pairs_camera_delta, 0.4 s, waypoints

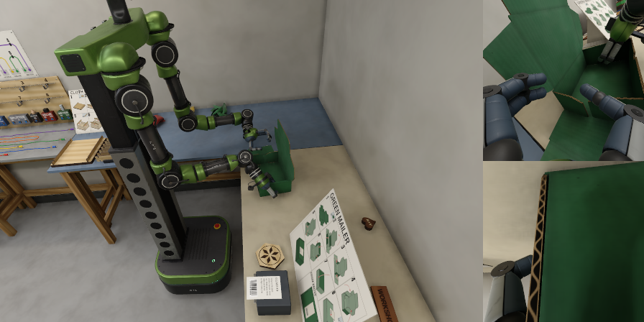R 173 147 1336, 67 51 54, -16 -62 77, 6, tips 0 -13 128, 12 11 129, -12 9 131. L 128 -88 1470, 64 50 -58, -65 76 -5, 46, tips 0 32 132, 12 -31 133, -12 -32 133. Base. Camera 992, -10 -77 -63

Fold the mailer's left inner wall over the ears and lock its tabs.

R: position x=+1 y=+1 z=+2 rotation rx=+0.1 ry=+0.7 rz=-0.7 grip=-6 thumb thumb_x=+0 thumb_y=+3 thumb_z=-2 index index_x=+0 index_y=+0 index_z=+0 middle middle_x=+0 middle_y=-4 middle_z=-2 | L: position x=+0 y=+4 z=+16 rotation rx=+14.4 ry=+11.6 rz=-7.1 grip=-10 thumb thumb_x=+0 thumb_y=-3 thumb_z=-3 index index_x=+0 index_y=+2 index_z=-2 middle middle_x=+0 middle_y=+2 middle_z=-2 | base forward=+0 left=+0 turn_left=+0.0
